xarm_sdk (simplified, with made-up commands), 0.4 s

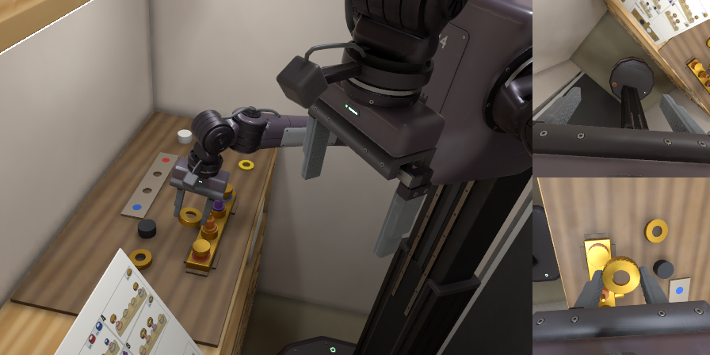R 420 -197 139, 19 1 -98, 88 -44 17, 49. L 354 230 531, 0 0 -100, 19 -98 0, 110. Base. Camera 564 512 809, -31 -73 -61, -94 31 11
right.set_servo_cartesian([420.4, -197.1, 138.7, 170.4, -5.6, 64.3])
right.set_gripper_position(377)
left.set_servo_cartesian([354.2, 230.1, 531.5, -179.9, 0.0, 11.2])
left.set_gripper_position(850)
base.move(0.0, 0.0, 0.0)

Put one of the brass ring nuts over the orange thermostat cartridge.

right.set_servo_cartesian([369.9, -228.7, 124.8, 179.8, -0.1, 92.4])
right.set_gripper_position(290)
left.set_servo_cartesian([354.5, 230.4, 531.4, -179.9, 0.0, 11.2])
base.move(-0.1, 0.0, 0.0)
